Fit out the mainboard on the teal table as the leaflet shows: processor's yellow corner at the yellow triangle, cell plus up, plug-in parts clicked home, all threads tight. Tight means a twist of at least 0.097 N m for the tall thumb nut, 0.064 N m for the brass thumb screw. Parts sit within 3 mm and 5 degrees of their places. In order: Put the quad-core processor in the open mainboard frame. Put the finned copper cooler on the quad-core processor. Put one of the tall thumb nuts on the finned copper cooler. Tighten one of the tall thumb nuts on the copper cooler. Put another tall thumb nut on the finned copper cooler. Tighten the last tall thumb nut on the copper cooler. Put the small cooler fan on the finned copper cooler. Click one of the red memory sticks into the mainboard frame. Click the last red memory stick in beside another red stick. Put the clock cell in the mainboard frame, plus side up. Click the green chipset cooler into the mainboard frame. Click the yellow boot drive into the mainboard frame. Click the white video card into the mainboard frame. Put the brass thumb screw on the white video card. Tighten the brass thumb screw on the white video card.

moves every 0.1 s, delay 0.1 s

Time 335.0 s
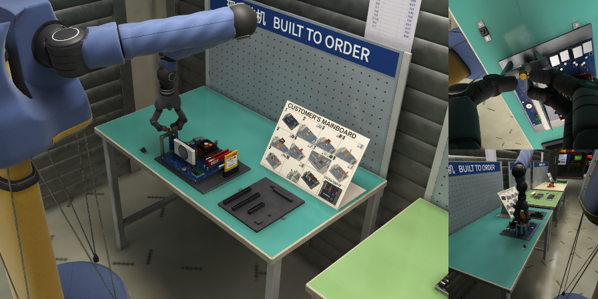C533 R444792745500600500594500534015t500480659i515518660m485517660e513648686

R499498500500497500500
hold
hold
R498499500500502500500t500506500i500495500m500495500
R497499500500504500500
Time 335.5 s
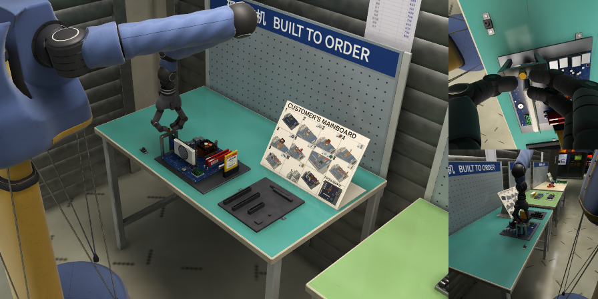C533 R445792745500600500590500544015t500480659i515518660m485517660e513648686

Ri500495500m500495500
Rt500504500i500495500m500495500
Rt500499500i500499500m500495500
Ri500500499m500495500
R499499500500501500500t500502498i500497498m500500499
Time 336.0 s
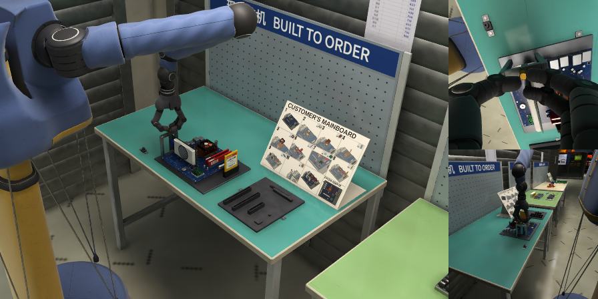C533 R444792745500600500591500541004t500486659i515513661m485510660e513648686

R498499500500504500500t500505497i500496498m500500498
R497498500500515500500t500506497i500494498m500499498
R496498500500528500500t500505497i500495498m500499499e501504497
R496499500499539500500m500499499e501505498
R496499500499545500500t500506496i500494497e501506498
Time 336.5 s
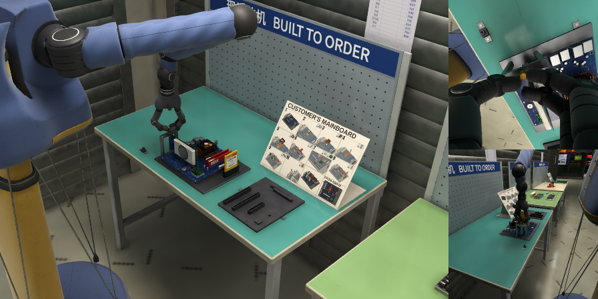C533 R444792745500600500598500520002t500486659i515513660m485508658e513649685

R496499501499548500500t500507496i500493497m500498500
R496499501500548500500
R496499501500548500500
R497499502499548500500e501508498
R497499502499548500500
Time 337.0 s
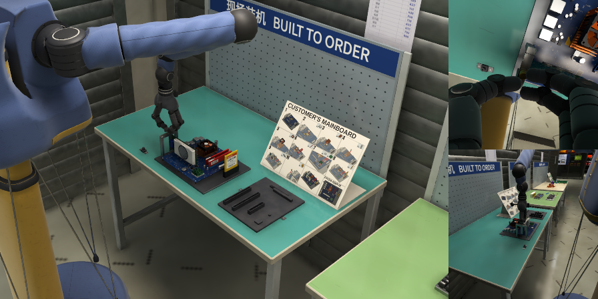C533 R442792746500600500579500439001t500486659i515513661m485506658e514653685

R498499503499548500500e501505498
R498499502500548500500
R499499502500548500500
R499499502499548500500e501506497
R500500502499548500500
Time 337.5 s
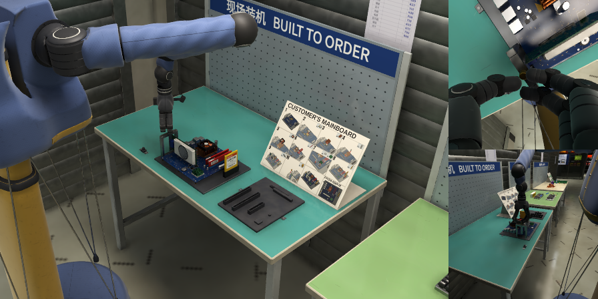C533 R441792747500600500501500400001t500486659i515513661m485506658e514657685

R500500502499549500500
R501499502499549500500
R501500501499550500500
R502500501500550500500e502505494
R502500500500550500500
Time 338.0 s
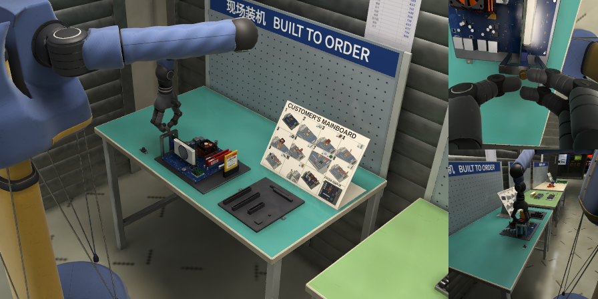C533 R442792749500600500422499438001t500486659i515513661m485506658e514661684

R502500499499550500500
R502499499499550500500e503507492
R501500498499549500500
R501500498500549500500e503506490
R501500498500549500500
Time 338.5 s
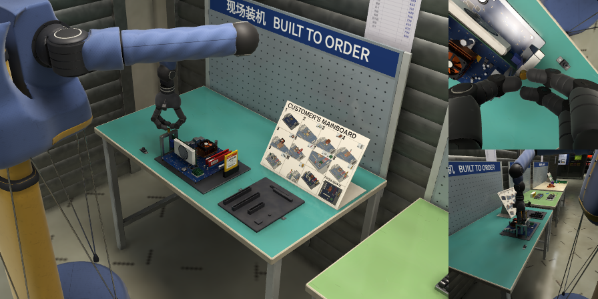C533 R444792749500600500403500525001t500486659i515513661m485506658e515663681

R501499497499550500500
R500499497499550500500e502506492
R499500497500549500500
R499500497500548500500
R499500497499548500500e502507492
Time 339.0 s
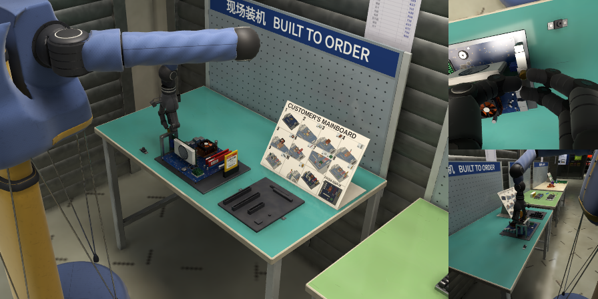C533 R445792748500600500461500592001t500486659i515513661m485506658e515666678

R498499497499547500500
R498499498500543500500
R498500498500536500500e502504492
R498499499500524500500
hold
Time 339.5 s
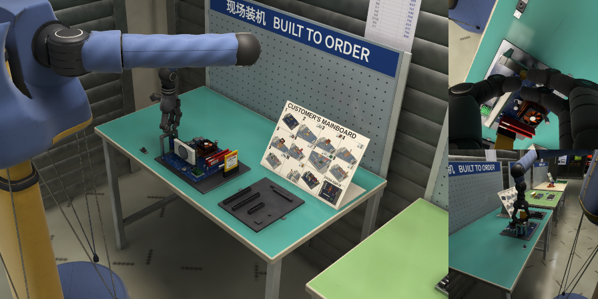C533 R445792746500600500540500592001t500486659i515513661m485506658e516669675

hold
R499499501500494500500t500505497
R499499502500486500500t500502499i500497499
R499499502500475500500t500499500i500501500
R498499503500465500500t500498500i500502500m500502500e501496500
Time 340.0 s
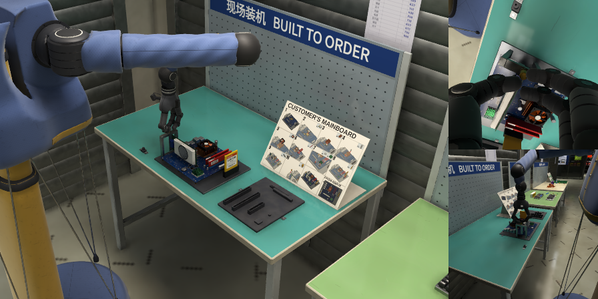C533 R445792746500600500540500592001t500486659i515513661m485506658e516669675

R498500503500457499500t500497500i500504500m500504500
R498499503501453499500t500495500i500505500m500510501e499494503
R498498503501451500500i500503499m500509501
R497498503500451500500m500507501
R496499502500451500500t500500499m500504501e499495504
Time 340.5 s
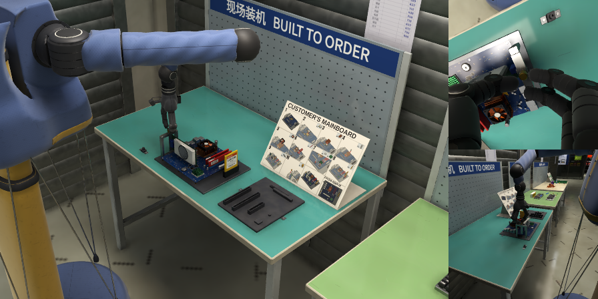C533 R445792748500600500464500593012t500481659i515518661m485514659e516667678

R496499502501451499500e500492504
R496499502501450499500e500493504
R495499501500451500500e500496503
R495497501500452500500e500495503
R495499499501451500500e500495502
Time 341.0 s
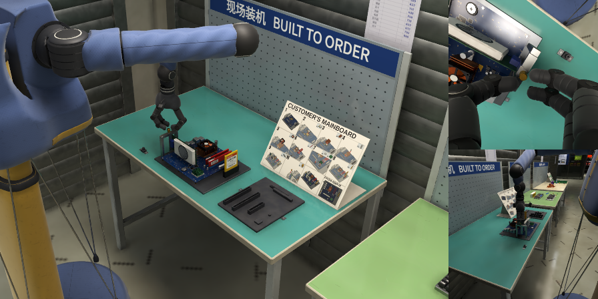C533 R444792749500600500404500528014t500481658i515518660m485517660e515663681

R495499499501451500500
R496498499501451499500
R496499498500451499500e500495502
R497499497500452499500e499493501
R497499498501451500500
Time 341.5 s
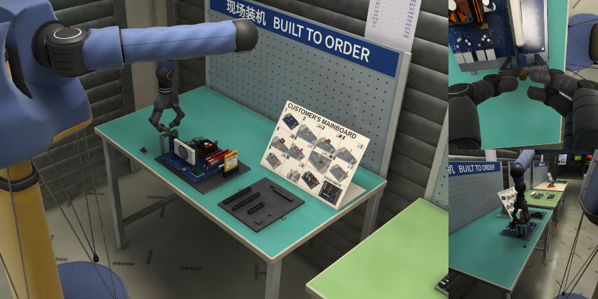C533 R442792748500600500419500441014t500481658i515518660m485517660e514660684

R497500497501450500500e500496498
R498497497501451500500
R497499497500452499500
R498499497500452499500e500494500
R499498497500451500500
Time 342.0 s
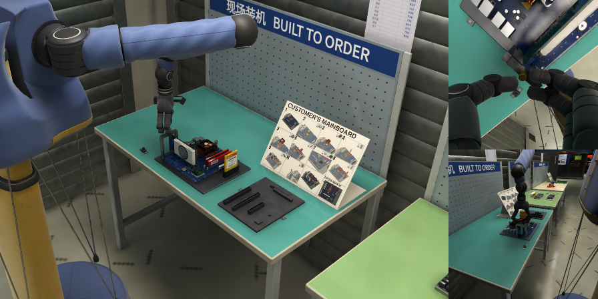C533 R441792747500600500497500400014t500481658i515518660m485517660e514657685

R500498497501451500500e501494494
R501499497501452500500
R502499497500453500500e500494497
R502499498500454500500
R501499499501453500500e500493497
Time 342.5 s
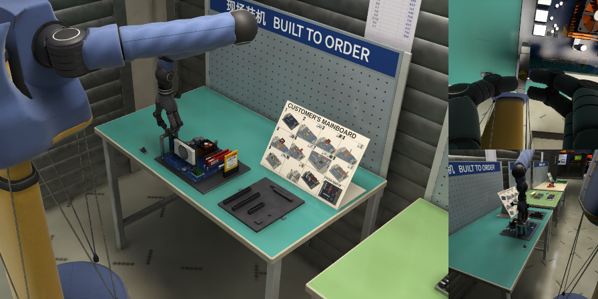C533 R442792745500600500576500436014t500481658i515518660m485517660e513653685

R501499499501453500500
R501498500501453499500
R502498500500455499500
R502498501500460500500e500494498
R501499501500469500500
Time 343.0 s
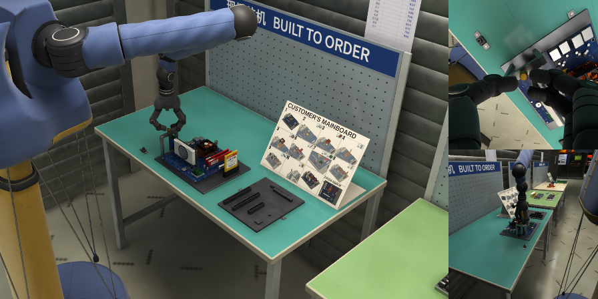C533 R444792745500600500599500517014t500481658i515518660m485517660e513650686

R499499500500483500500
hold
hold
Rt500501500i500499500
R499499500501502500500t500505500i500495500m500496500
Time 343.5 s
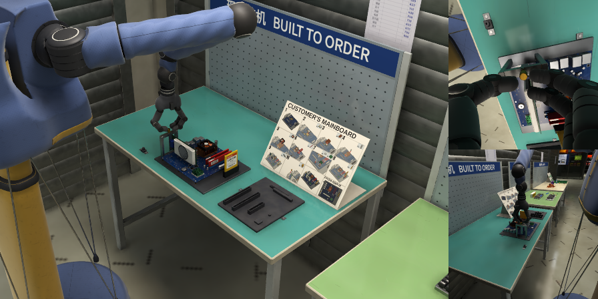C533 R444792745500600500590500544014t500481658i515518660m485517660e513648686

R499498500501503500500
Rt500504500i500495500m500496500
Rt500500501i500495500m500496500
Rt500498500i500495500m500496501
R499499500500501499500i500500499m500496501
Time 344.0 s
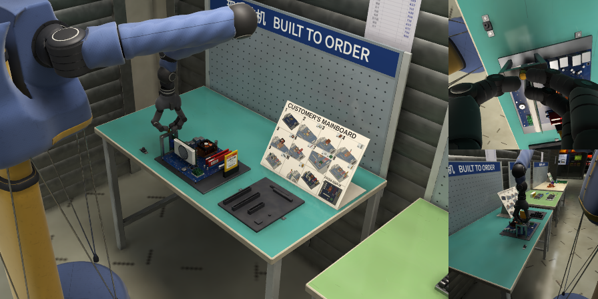C533 R445792746500600501591500542005t500485659i515513661m485512660e513648685

Ri500501499m500495500
R497499500499504500500t500503499i500498499m500500499
R497499500499515500500t500505498i500496499m500499498
R497499499500528500500t500507497i500493498m500498498e502504495
R496499499500539500500
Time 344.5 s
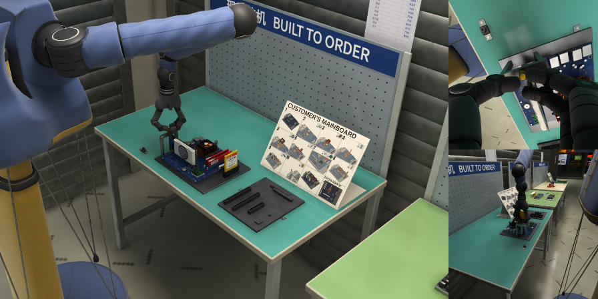C533 R444792746500600500596500527003t500485659i515512660m485509659e513649686

R496500499499545500500t500507497i500493497
R496500500499547500500i500492496m500498499e502507497
R496500501500548500500e501506498
R496500501500547500500t500507496
R496500502499548500500
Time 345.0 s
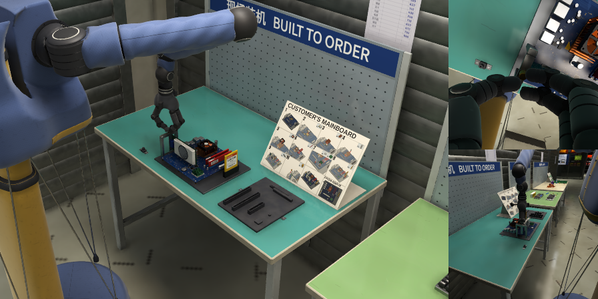C533 R443792746500600500584500446002t500485659i515513661m485506658e513651686

R497500502499548500500e501510498
R497500502500548500500
R498500502500548500500e501506497
R498500503499548500500
R499500503499548500500
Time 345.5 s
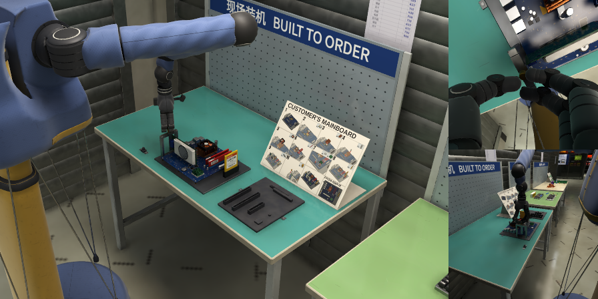C533 R442792747500600500511500401001t500485659i515512661m485505658e513655685

R499500503500548500500e502510494
R500500502500548500500
R501500502499549500500
R501500502499550500500
R501500502500550500500
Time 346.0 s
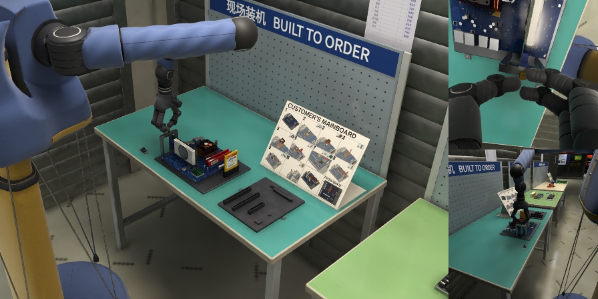C533 R442792749500600499428499430001t500485659i515513661m485505658e514660685

R502500501500550500500e502504493
R502500501500550500500
R502500500500550500500e503505491
R502500500500550501500
R502500499499549501500
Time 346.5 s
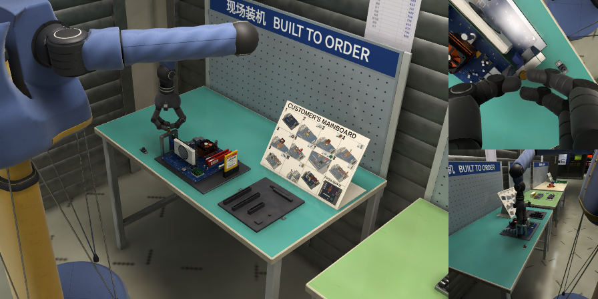C533 R444792749500600500401500516001t500486659i515513661m485505658e515663682

R502500498499550500500e502508491
R501500498500550500500
R501500498500550500500e502505490
R501500497499548500500
R500500498499547500500
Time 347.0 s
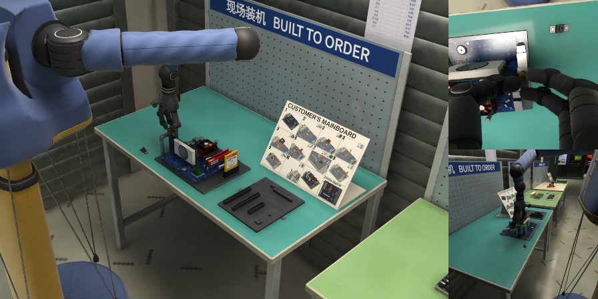C533 R445792748499600500453499588001t500486659i515513661m485505658e515666678

R500500497499548500500e501507492
R499500497500548500500
R499500498500543499500
R499500498500536500500e500504495
R499500499500524500500
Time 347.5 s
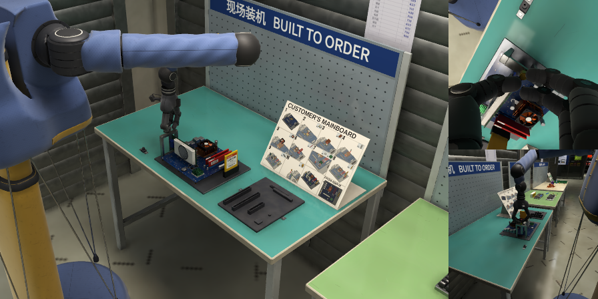C533 R445792747500600501534500594001t500486659i515513661m485505658e516669675

hold
hold
R499499500500500500500
hold
hold
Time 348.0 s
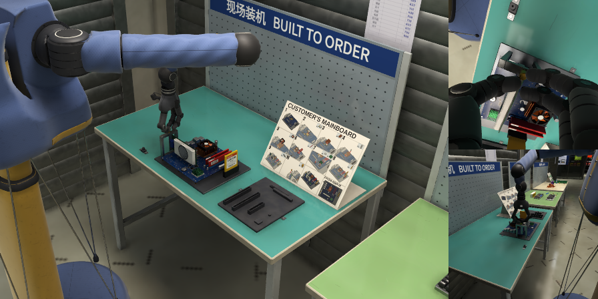C533 R445792746500600501548499588001t500485659i515513661m485505658e516669675

hold
hold
R499499500500500500500
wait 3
R499499500500493499500t500504498i500495498
R500500501500486499500t500501500i500499500
R500500502500475500500t500499500i500501500m500501500
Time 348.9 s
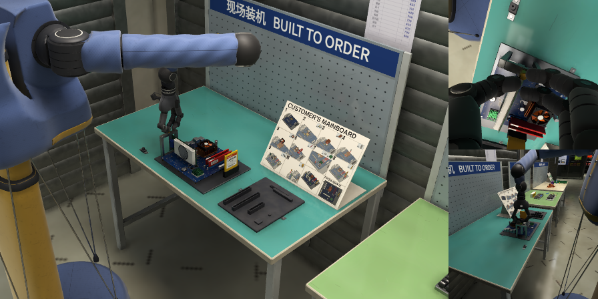C533 R445792746500600501545499589001t500486659i515513661m485505658e516669675

R499500502500465500500t500497500i500503500m500503500e500496500
R499499503500458499500t500496500i500505500m500505500
R498498503500455499500t500496500i500505500m500509501
R497498503500453500500m500509502e500495502
R497498503501452500500i500501499
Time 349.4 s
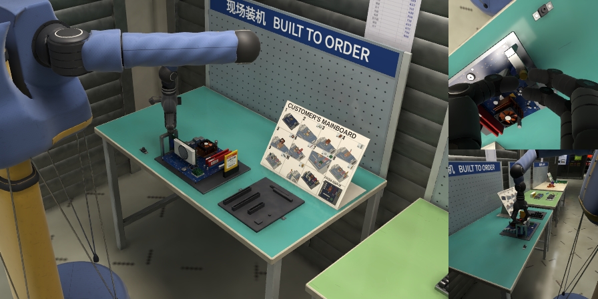C533 R445792748500600500483500599010t500482659i515517661m485510658e516668677

R497499503501452500500e500493502
R497499501500451499500m500502501
R496499501500450499500
R496498501501450500500
R496499501501450500500e500494503
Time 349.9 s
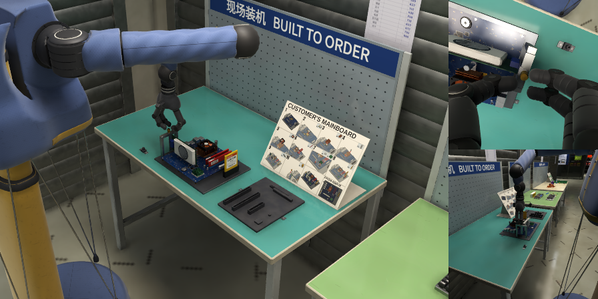C533 R444792749500600500412500547015t500480659i515518660m485517660e515664680

R496499500500450499500
R495499500500450499500
R495499499500450500500
R496498498501450500500e499492502
R496499498501451500500e499489503
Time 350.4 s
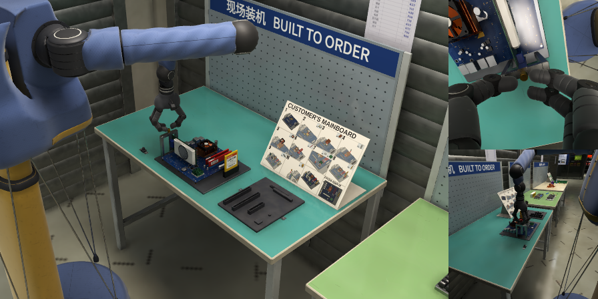C533 R443792749500600499410499457015t500480659i515518660m485517660e514662683

R496498498501450500500
R497499497500450500500
R498499497500452499500e500494500
R498498497501452499500
R498498497501453500500
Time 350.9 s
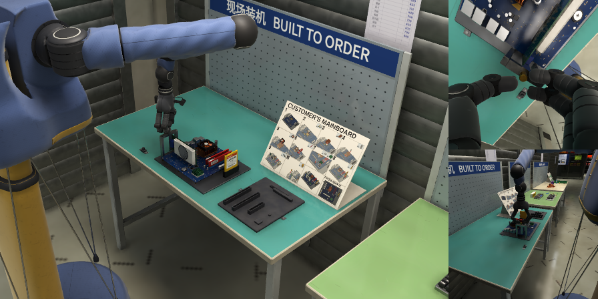C533 R442792748500600499480499402015t500480659i515518660m485517660e513657686

R498499497500453500500e501494497
R499499498500458500500
R500499499500466500500
R500499499500479500500
hold
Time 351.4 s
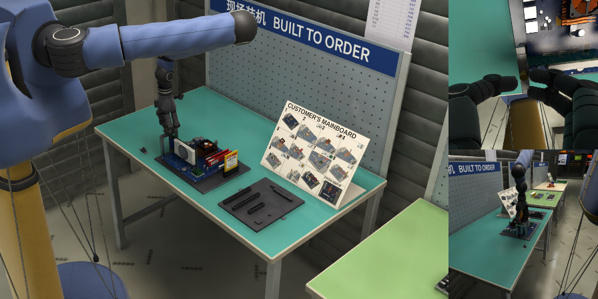C533 R442792746500600499556499417015t500480659i515518660m485517660e513654686

hold
R498498499501502500500t500503500i500498500m500498500
R497498499501503500500t500506500i500495500m500495500
R497499499501503500500
R498499500t500504500i500495500m500495500
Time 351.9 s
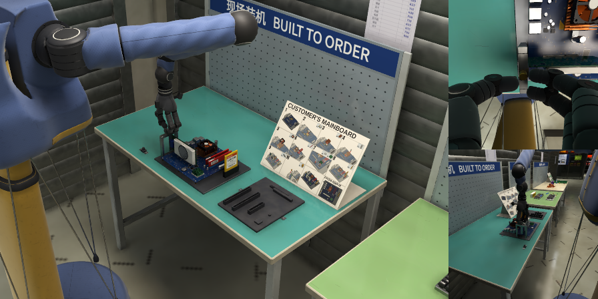C533 R442792746500600500560500420011t500483659i515516660m485516660e514654685

Rt500504500i500495500m500495500
Rt500499499i500499500m500495500
Rt500500499m500500499
Rt500507495i500493496m500496497
Rt500515491i500488493m500491494
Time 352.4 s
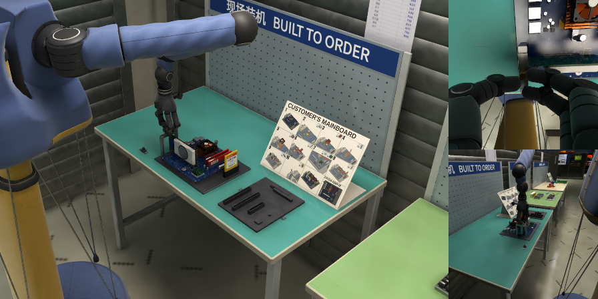C533 R442792746500600501559501419003t500485659i515513661m485509660e514655685

R498499500500503500500t500520487i500483490m500487492
R498499500499516500500e500500500
R498499500499529500500t500520486i500480489m500493497
R498499501499539500500i500479488
R499499501500545500500m500494497e501507496
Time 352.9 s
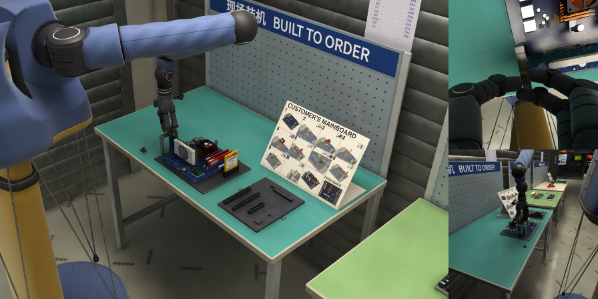C533 R441792747500600500539500408000t500487659i515514661m485500654e513655686

R499500501500548500500t500520486i500478488m500494497
R500500501499549500500
R500500501499549500500e501507497
R500500500499549500500
R501500500499548500500
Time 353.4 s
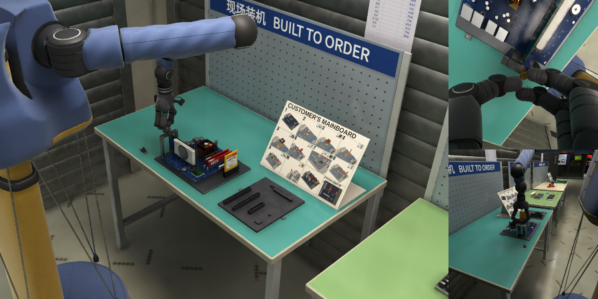C533 R442792748501600500456500410000t500487660i515514662m485499655e514658686

R501500499499550500500
R501500498500551500500e503507493
R501500498500550500500
R501500497499550500500
R501500497499551501500
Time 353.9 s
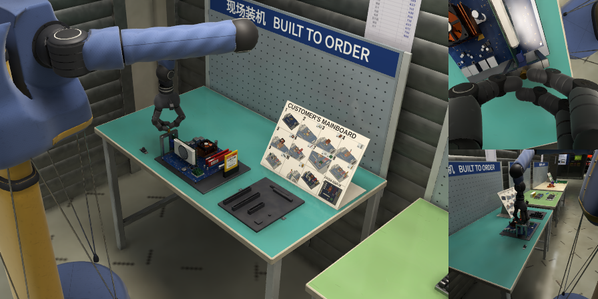C533 R443792749501600500402501480000t500487660i515514662m485499655e514661684

R500500496499551501500e502506490
R500500496499550500500
R499501496499543500500t500521485i500477486m500493496
R498500496500535500500e501506492
R497500497500521500500e500503495
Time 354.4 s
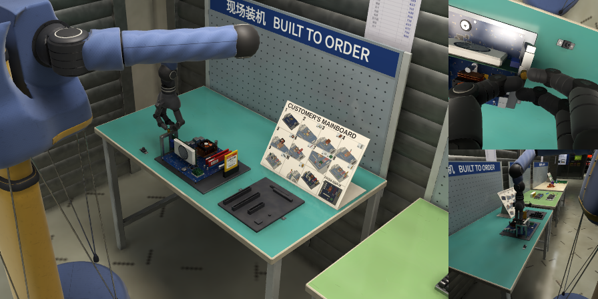C533 R445792749499600499423500564000t500488660i515514662m485499656e515665680

R497500498500508500500
hold
hold
R496501498499507500500
R497501498499514500500t500521484i500475485m500493495
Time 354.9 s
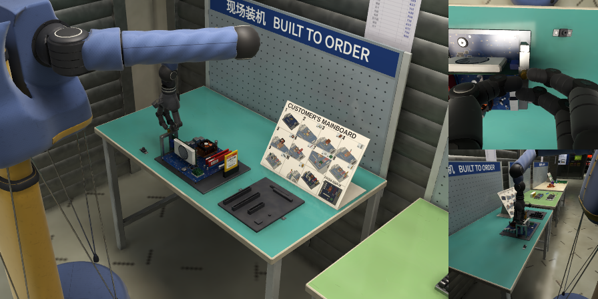C533 R445792748500600500436500577000t500488660i515514663m485499656e515665679

R497501498500517500500
R497501498500516500500
R496501498500510500500
hold
hold
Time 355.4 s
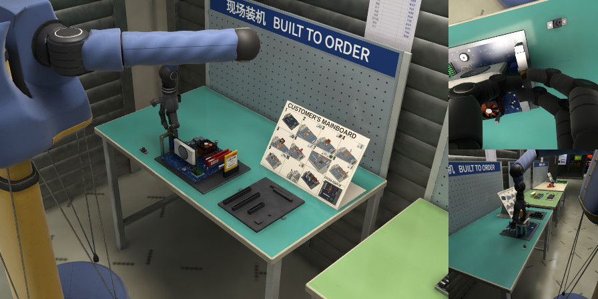C533 R445792748499600500457500590000t500488660i515514663m485499656e516666677

R496501499499507500500
R496501498499514500500
R497501498500517500500e500501497
R497501498500516500500
R496500499499510500500
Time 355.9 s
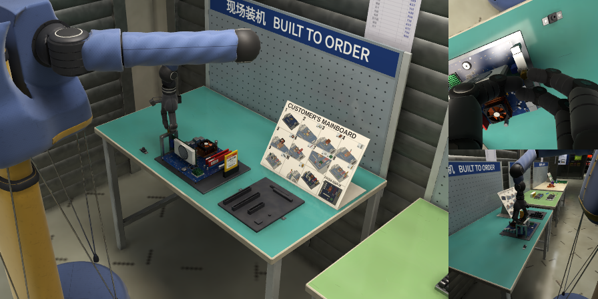C533 R446792747499600500473500596000t500488660i515514663m485499656e516666677

hold
hold
R496501499500506500500
R497501498500513500500
R497500498500516500500
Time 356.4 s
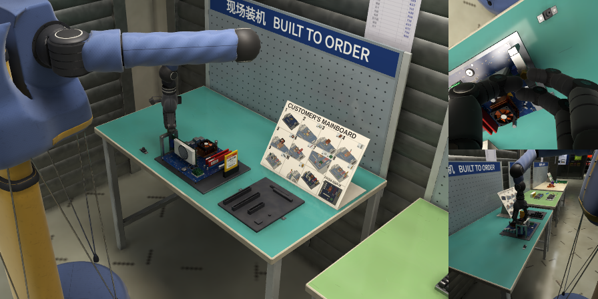C533 R446792747499600500485500599000t500488660i515514663m485499656e516667677

R497500499500516500500
R497500499499516500500
R496500499499516500500
R496500499500516500500
R497500499500517500500e500501497
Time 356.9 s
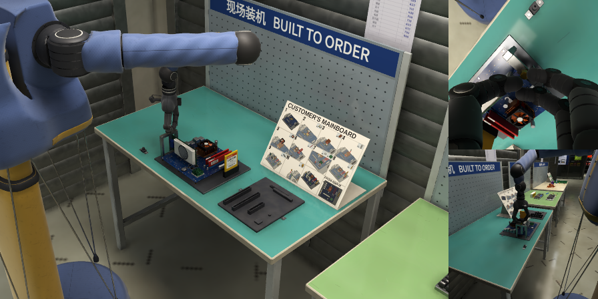C533 R445792747499600500514500599000t500488660i515514663m485499656e516668675

R497500499499517500500
R497500499499516500500
R497500499500516500500
R497500499500515500500
R497500500500509500500
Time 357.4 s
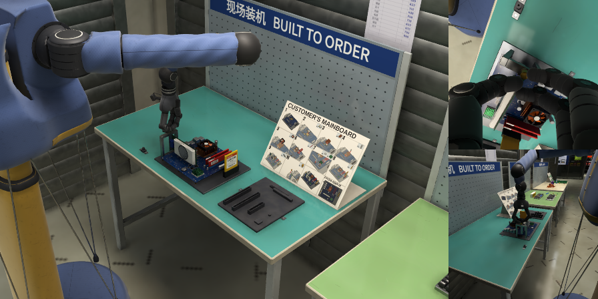C533 R445792746499600500543500590000t500488660i515514663m485499656e516669674

hold
R497500500499501500500
hold
hold
R499499500
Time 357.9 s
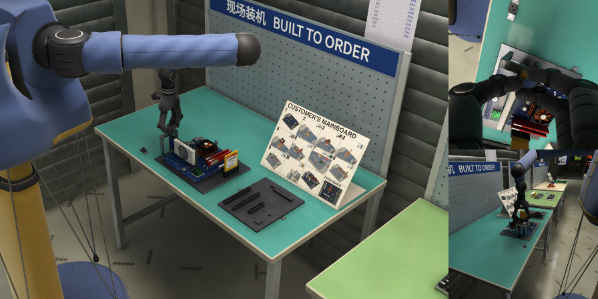C533 R445792746499600500550500586000t500488660i515514663m485499656e516670675

hold
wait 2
R498500500500494500500t500518488i500479488m500494496
R498500501500487500500t500508495i500490495m500497498
R498500502500476500500t500499500i500500501m500501500
R498501502500465499500t500498500i500502500m500502500e500497503
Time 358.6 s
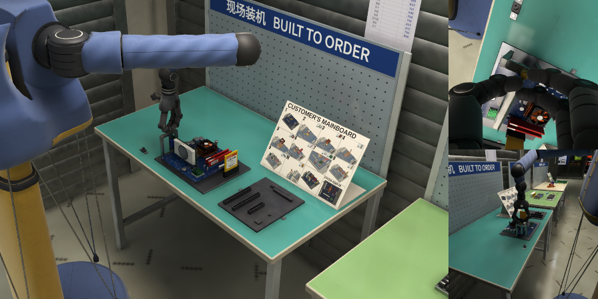C533 R445792746499600500542500591000t500488660i515514663m485499656e516669675

R497500503501457499500t500496500i500504500m500503500
R498499503501453500500t500495500i500505499m500504500e501495503
R498498503500452500500t500493499i500506499m500514502
R498498503500451500500t500496499i500501498m500514503
R497499503500451499500m500512503e500495505
